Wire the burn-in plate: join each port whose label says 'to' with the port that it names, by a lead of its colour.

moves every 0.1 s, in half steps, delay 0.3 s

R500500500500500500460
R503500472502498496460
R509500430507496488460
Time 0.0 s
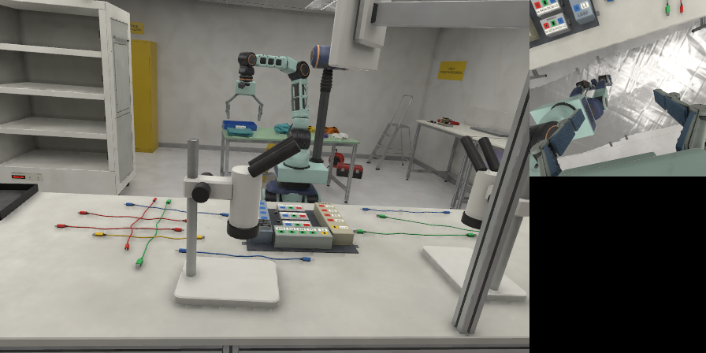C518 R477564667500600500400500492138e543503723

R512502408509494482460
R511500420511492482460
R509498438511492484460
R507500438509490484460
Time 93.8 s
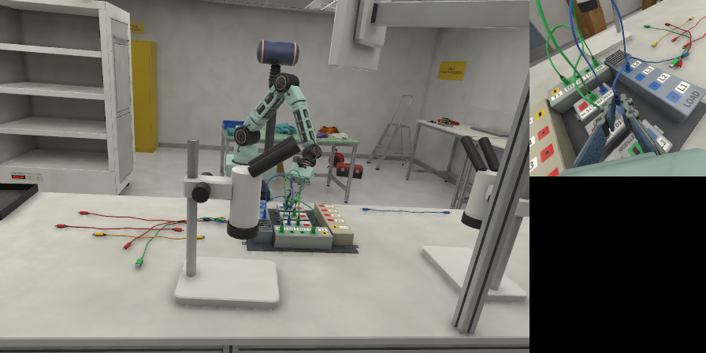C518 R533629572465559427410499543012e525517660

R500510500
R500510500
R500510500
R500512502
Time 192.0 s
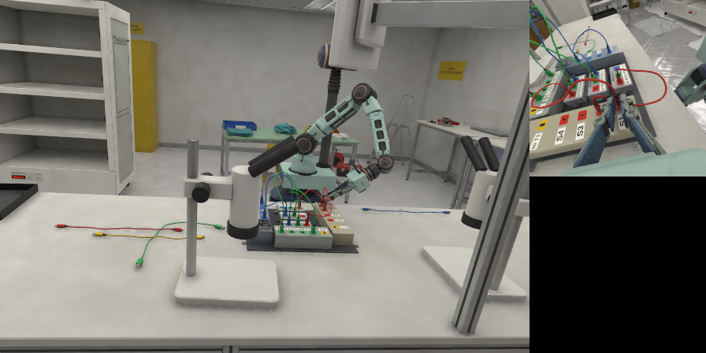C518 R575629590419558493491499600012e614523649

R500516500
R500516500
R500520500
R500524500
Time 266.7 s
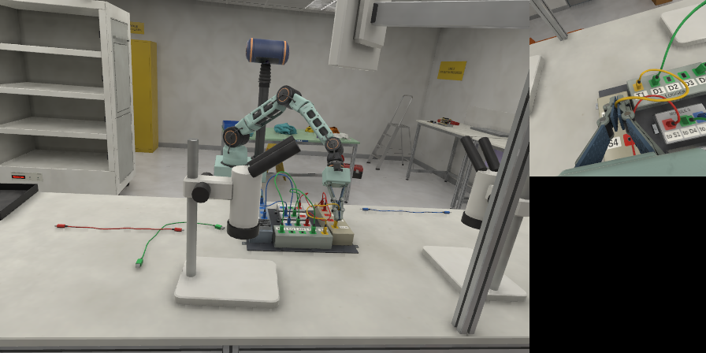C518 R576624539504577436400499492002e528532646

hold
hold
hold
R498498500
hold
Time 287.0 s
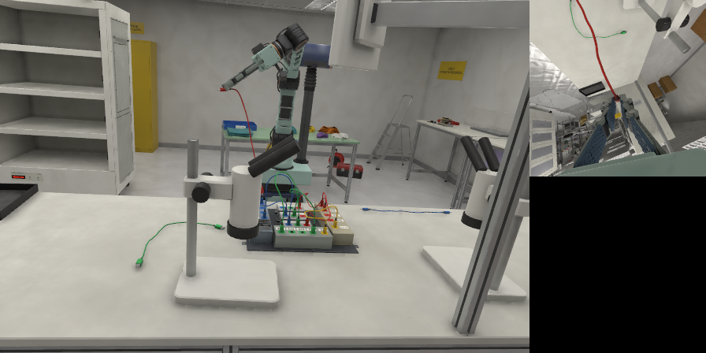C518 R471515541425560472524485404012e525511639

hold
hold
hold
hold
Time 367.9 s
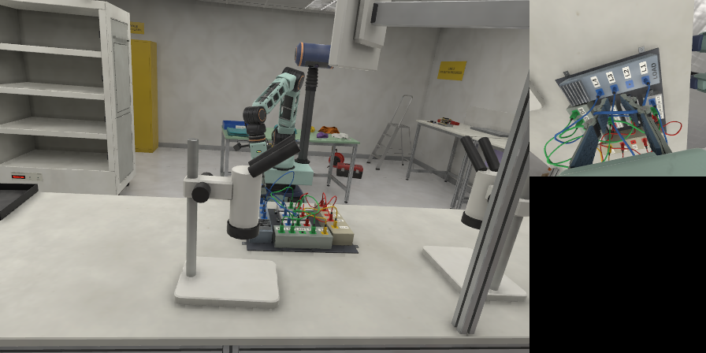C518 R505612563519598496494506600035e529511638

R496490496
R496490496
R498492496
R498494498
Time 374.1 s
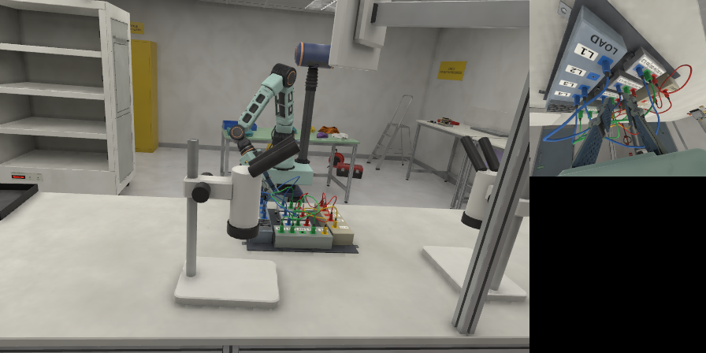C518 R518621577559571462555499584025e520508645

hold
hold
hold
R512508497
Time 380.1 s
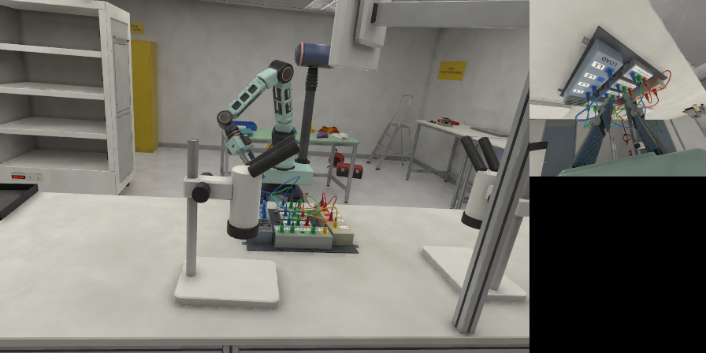C518 R500607591559570461555500583025e516504655

R521550479
R531542475500500502500
R527532479
R512518491
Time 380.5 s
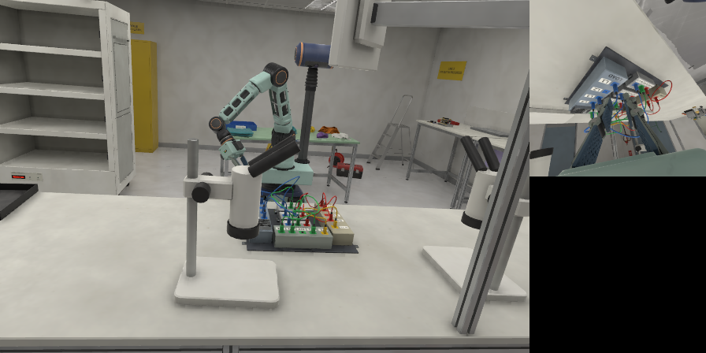C518 R494616593560570461555500584025e511508649

R504506498
hold
hold
R508510492
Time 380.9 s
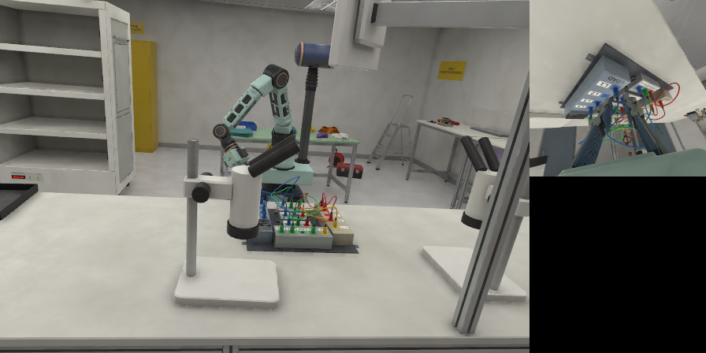C518 R499621589559571461555500584025e511510645

R517520485502500500500
R521524483
R519522485
R517522489
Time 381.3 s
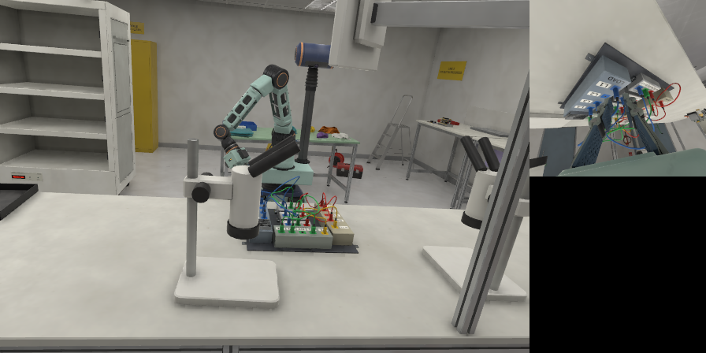C518 R500623588559571461555500584025e511510645

R514518491
R510512494
R506506496
hold
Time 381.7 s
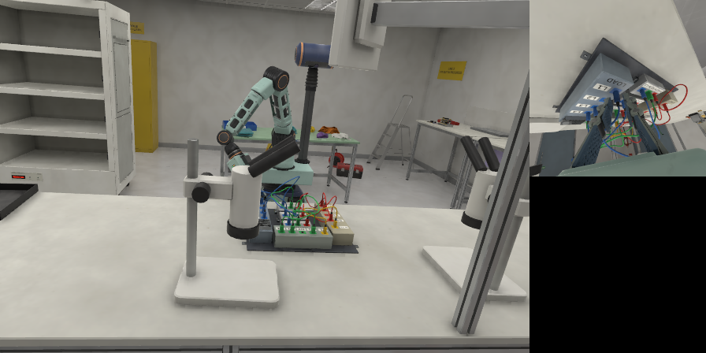C518 R504627585559571462555499584025e511512641

hold
R498500500500500500475
hold
hold
hold
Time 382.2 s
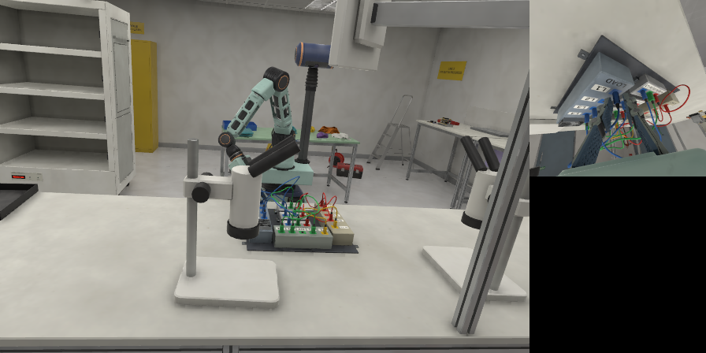C518 R505629584559571462555500584025e511513640

hold
hold
hold
hold
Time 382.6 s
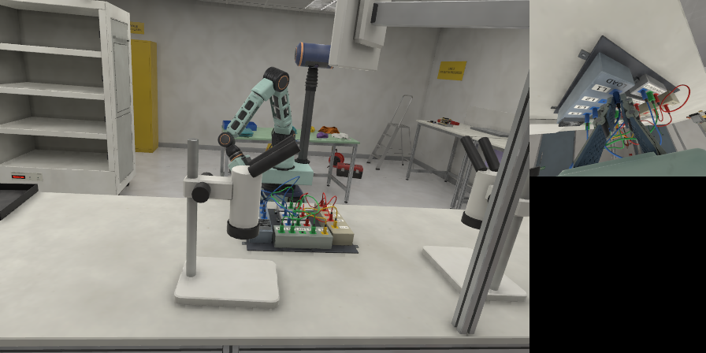C518 R505629584559571462555500584012e511513640

R500500502
R500504504
R500506504
R500508504500500502500
R502510502
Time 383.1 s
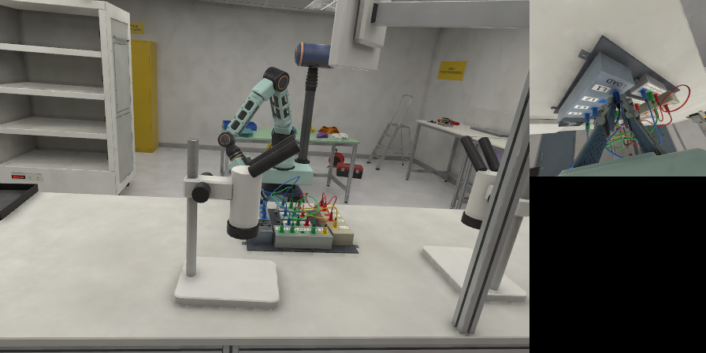C518 R505629584559571461555500584012e511513640

R502512502
R502514502
R502516502
R502520502
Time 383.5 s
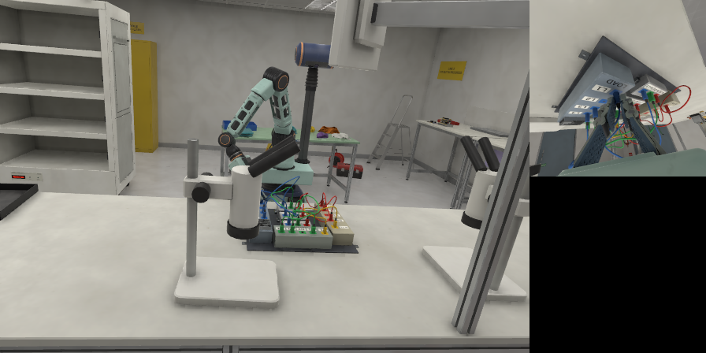C518 R505629584559570460555501583012e511513640

R502522502e503510484
R500502500502500500500e502498502
hold
hold
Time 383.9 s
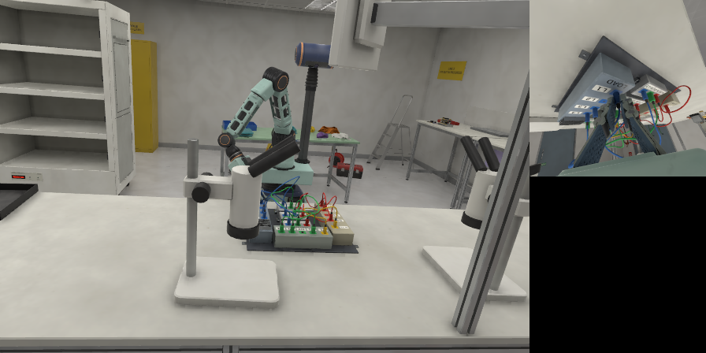C518 R505629584559570460555502584012e511513640

hold
hold
hold
R502500502502500500513
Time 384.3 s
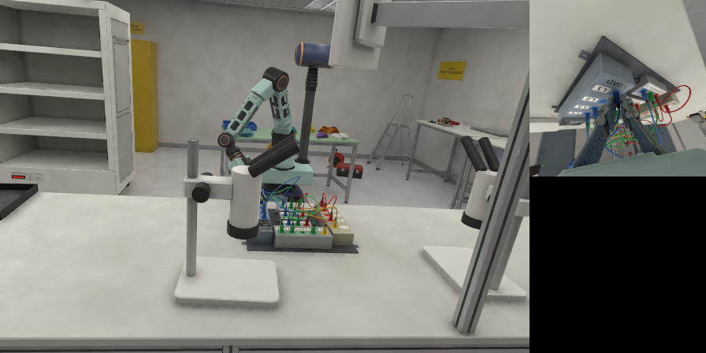C518 R505629584559570460555501584012e511513640

hold
R502500502502500502500
hold
hold
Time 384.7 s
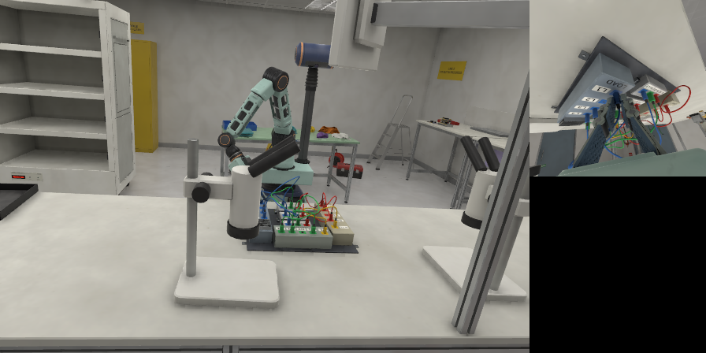C518 R505629585559570461555500584018e511513640

hold
R480478511
R461454524
R448438534
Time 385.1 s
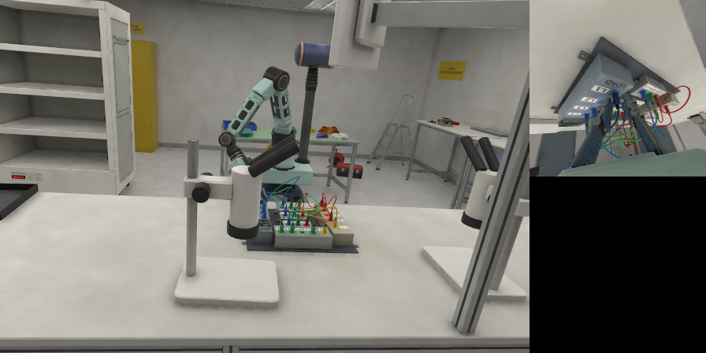C518 R505629585558571461555500584025e511512640

R446434536500500498540
R441434529500498498540
R437436521500498500540
R433436513500500500540
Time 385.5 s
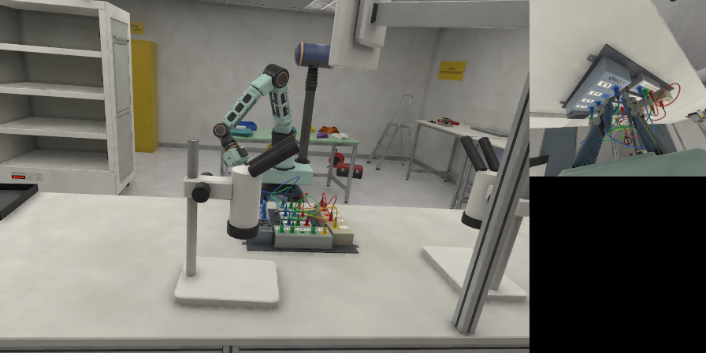C518 R497619590558571461555501583025e511509646

R432436509500500498530
R430438505
R434442501
R442450500500500500500
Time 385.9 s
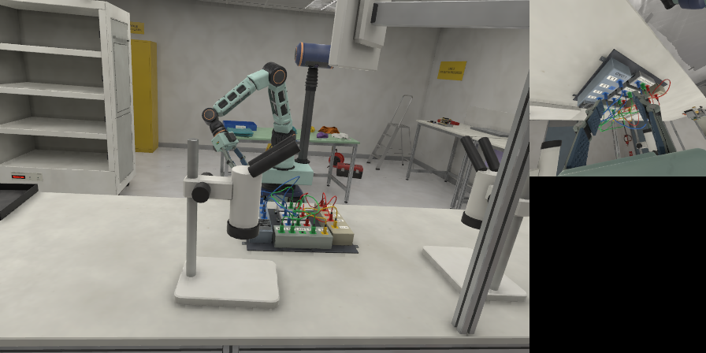C518 R483605595558571461555501584072e509507651

R454460500
R476478501
R492492500
hold
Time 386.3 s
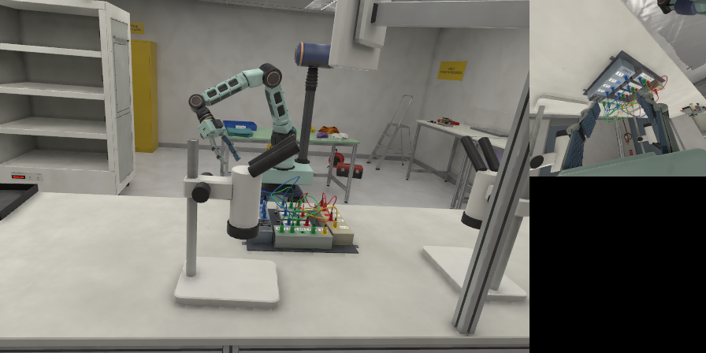C518 R469592595559571461555500584080e504509650

hold
R524494465502498502460
R547486432504496508460
R570482419509490516460
R577482425515486525460
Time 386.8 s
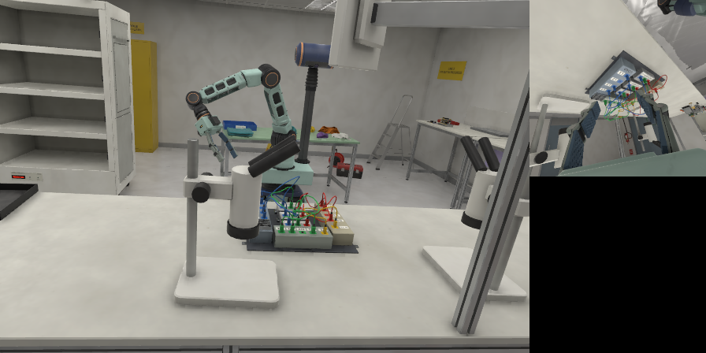C518 R467591595559571461555500584080e502510649

R585484434517484531466
R591488444517482535500
R596490452516480537500
R598492458514480539500
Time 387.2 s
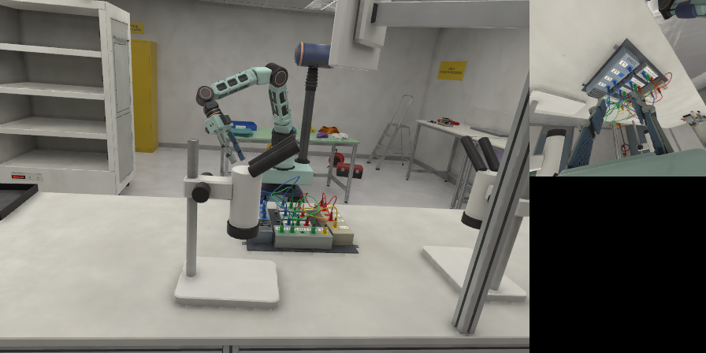C518 R480587580553580471549500587047e512508648

R600494464514480539500
R601496468512480539500
R603500472510480538500
R603500474510480540500
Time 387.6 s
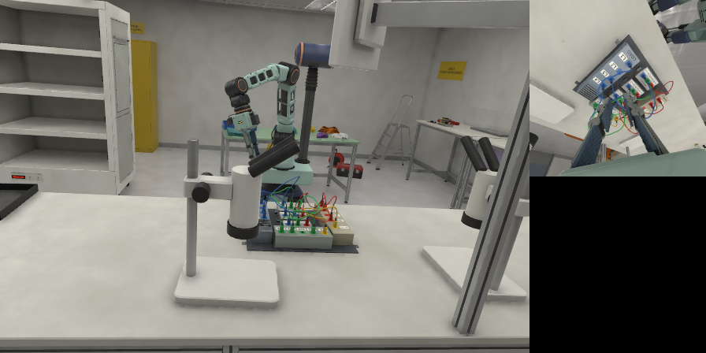C518 R500585570531594488536500593026e525506650

R605500476508480540500
R605502478506480540500
R605504484506480540500
R607504489504480540500
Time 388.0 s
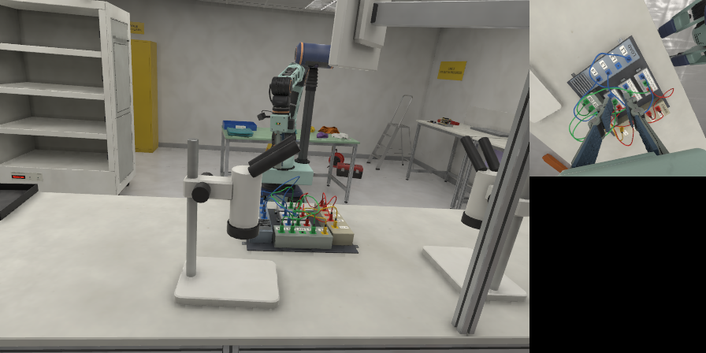C518 R522585563502600499521500598026e537506648

R606508497502480542500
R602512508500482540500
R589524534499484534500
R570540553499486528500
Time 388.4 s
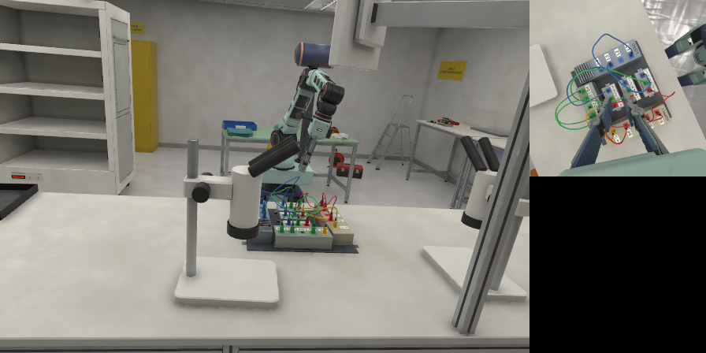C518 R541585560475597502508500600026e553512644

R524566551499490518500
R481588531
R455588512502500500500
R456566502
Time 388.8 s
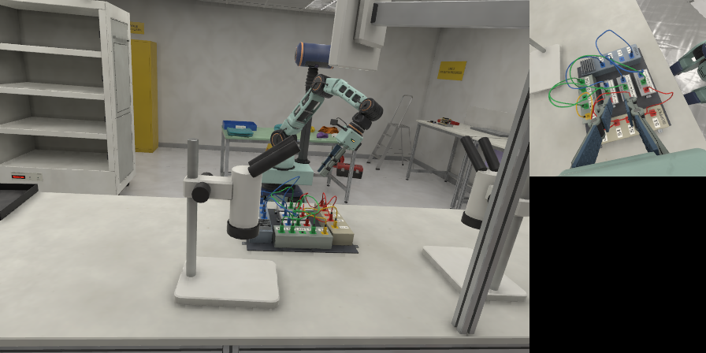C518 R564591566447585496494500600026e568516647

R474538499500500500500
R490512500
R500500500
hold
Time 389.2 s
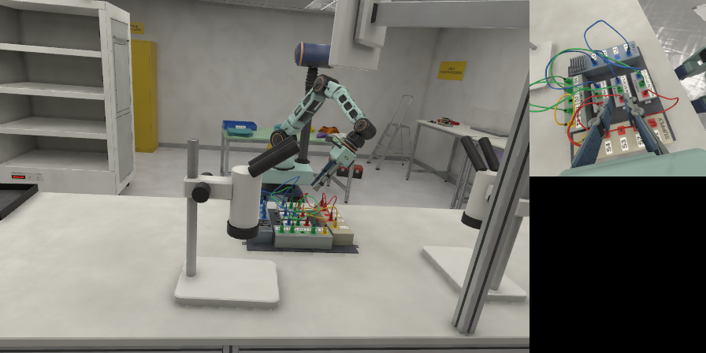C518 R557608570444583496492500600026e569516648

hold
hold
R484524503
R470546505
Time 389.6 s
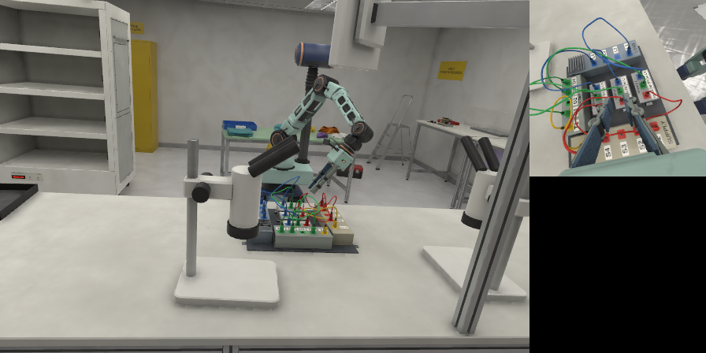C518 R556609570444583495492500600026e569516648

R466550503
R472542499
R476538499
R476538499
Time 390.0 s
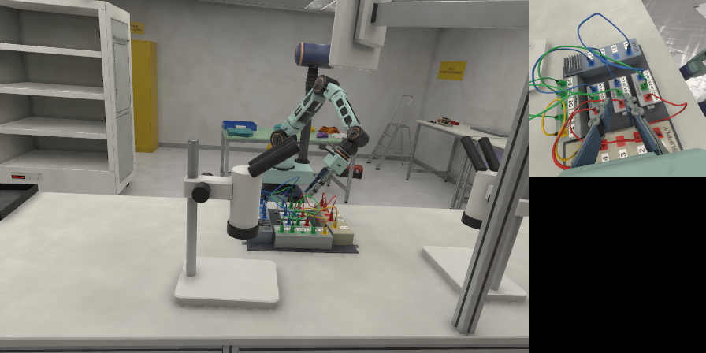C518 R552616570444583495492500600026e569517647

R476538499
R480538499
R482534499
R482530499
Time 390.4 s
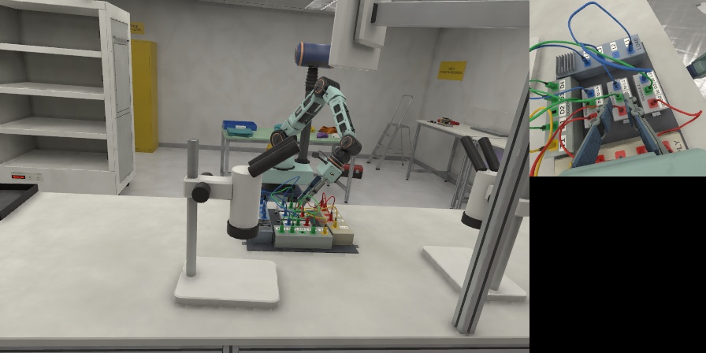C518 R547624570444583495492500600026e569519644

R484526499
R488522497
R490516500
R494510500
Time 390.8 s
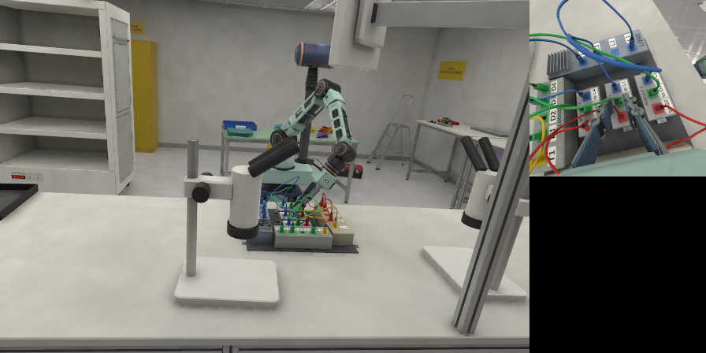C518 R543631570444583495492500600026e570521641

R496506500
hold
hold
hold
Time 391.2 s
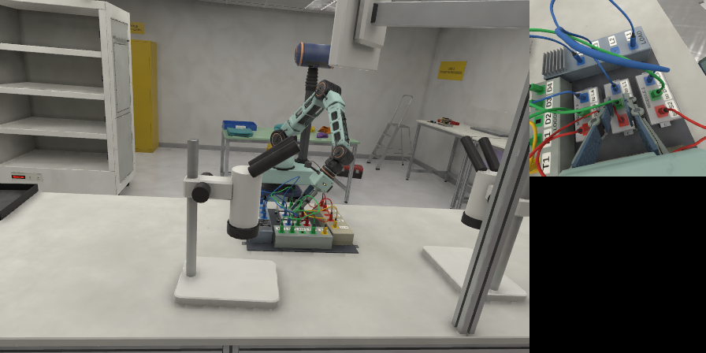C518 R542634569444583495492500600026e570522640

hold
R500498502
R502494502502500500474
hold
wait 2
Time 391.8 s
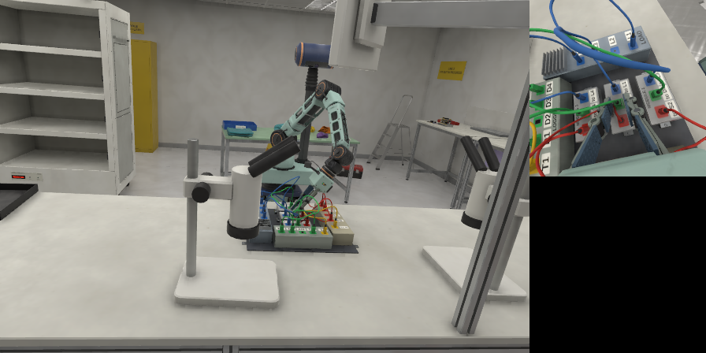C518 R541634570444583495492500600026e570522640

hold
hold
hold
hold
